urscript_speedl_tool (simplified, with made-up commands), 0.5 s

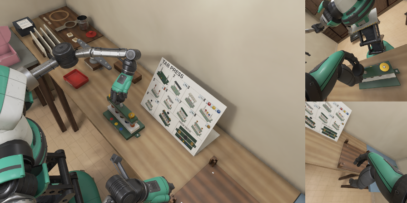R 12 806 278, 1 100 0, 91 0 41, 50, tips 15 14 124, 24 79 126, 7 79 126, -10 40 66, -21 39 59. L -149 871 755, 1 100 -1, 56 0 83, 39, tips 16 -19 124, 24 -73 125, 6 -73 125, -10 -43 56, -22 -42 51. Base. Camera 1064, 0 77 64, 100 0 0

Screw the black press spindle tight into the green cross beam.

right: speedl(in_tool([0.000, 0.000, 0.000, 0.00, 0.00, 0.00]), a=5)
right: rq_move(122)
right: set_thumb([0.000, 0.000, 0.000])
right: set_index([0.000, 0.000, 0.000])
right: set_middle([0.000, 0.000, 0.000])
right: set_ring([0.000, 0.000, 0.000])
right: set_little([0.000, 0.000, 0.000])
left: speedl(in_tool([0.001, 0.000, 0.001, 0.00, 0.01, -1.59]), a=5)
left: rq_move(121)
left: set_thumb([0.000, 0.016, 0.001])
left: set_index([0.000, -0.014, 0.000])
left: set_middle([0.000, -0.014, 0.001])
left: set_ring([0.000, 0.003, 0.006])
left: set_little([-0.001, 0.002, 0.004])
set_base([0.000, 0.000, 0.000])
